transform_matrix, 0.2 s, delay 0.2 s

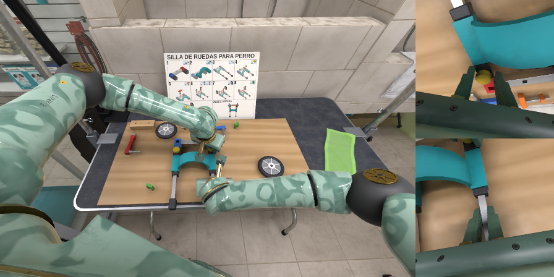R 393 113 29, 52 23 -83, 41 -91 0, 11. L 511 170 53, 28 -2 -96, 10 99 1, 34. Base. Head 22 50. Camera 134 29 598, 59 24 -77, 38 -93 0
right matrix: 0.754 0.407 0.515 0.393 0.335 -0.913 0.232 0.113 0.565 -0.003 -0.825 0.029; gripper: 0.011
left matrix: -0.954 0.100 0.281 0.511 0.098 0.995 -0.022 0.170 -0.282 0.006 -0.959 0.053; gripper: 0.034
base: 0.000 0.000 0.000
head: 0.385 0.876

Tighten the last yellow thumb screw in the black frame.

right matrix: 0.754 0.407 0.515 0.393 0.334 -0.913 0.233 0.114 0.565 -0.004 -0.825 0.029; gripper: 0.000
left matrix: -0.993 0.102 0.065 0.514 0.101 0.995 -0.008 0.170 -0.066 -0.002 -0.998 0.052
head: 0.382 0.876
